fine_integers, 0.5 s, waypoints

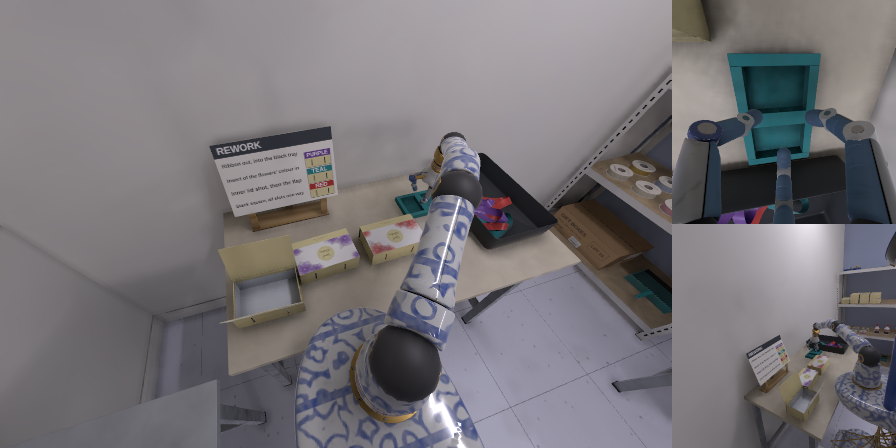R 596 -408 72, 16 1 -99, 85 -51 14, 56, tips 0 -36 147, 31 18 147, -31 18 147. Base. Camera 12 129 774, 60 -18 -78, -29 -96 0
59574,-40787,7156,26565,15212,2283,5585,0,-3608,14697,3090,1820,14681,-3108,1785,14664,0,0,0

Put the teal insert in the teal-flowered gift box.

59522,-40833,2215,26555,15204,2289,5580,0,-3631,14702,3114,1841,14687,-2996,1755,14583,11,71,0
